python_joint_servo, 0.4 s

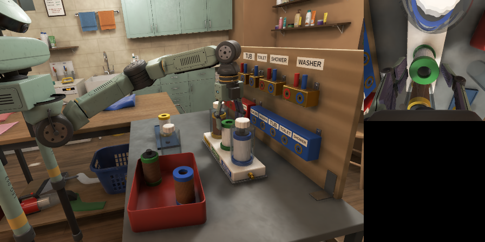R joints -30 111 90 65 70 99 -136, 838 -45 139, 0 0 -100, -99 -17 0, 68. Torso joints 617. Base. Camera 597 -746 435, 9 93 -35, 99 -13 -9
arm.servo_j([-0.529, 1.945, 1.568, 1.138, 1.230, 1.725, -2.378])
arm.gripper.move(0.068)
torso.move(0.617)
base.move(0.000, 0.000, 0.000)

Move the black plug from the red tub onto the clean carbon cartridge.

arm.servo_j([-0.521, 1.972, 1.553, 1.112, 1.215, 1.757, -2.361])
